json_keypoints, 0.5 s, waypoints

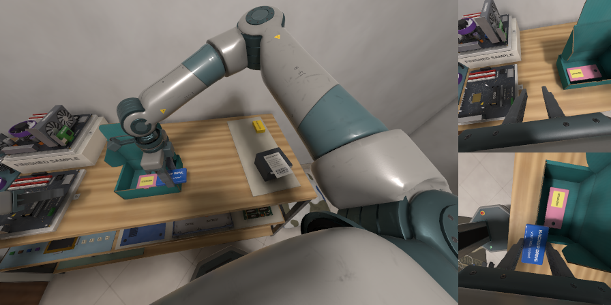R 470 46 131, 0 -1 -100, 96 -26 0, 58. L 526 391 169, 55 -15 -82, -26 -97 0, 40. Base. Head -24 50. Camera 125 -28 608, 58 -26 -77, -40 -92 0
{"right": {"points": [469.7, 47.0, 250.9, 432.1, 55.8, 130.9, 507.0, 35.4, 131.0]}, "left": {"points": [459.9, 408.4, 267.5, 518.4, 361.7, 169.0, 533.9, 419.6, 169.0]}, "base": [0.0, 0.0, 0.000], "head": [-0.415, 0.877]}

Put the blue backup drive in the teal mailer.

{"right": {"points": [537.4, 134.3, 235.6, 501.8, 143.6, 115.4, 574.0, 123.8, 115.8]}, "left": {"points": [459.7, 408.3, 267.7, 518.2, 361.5, 169.3, 533.8, 419.3, 169.4]}}
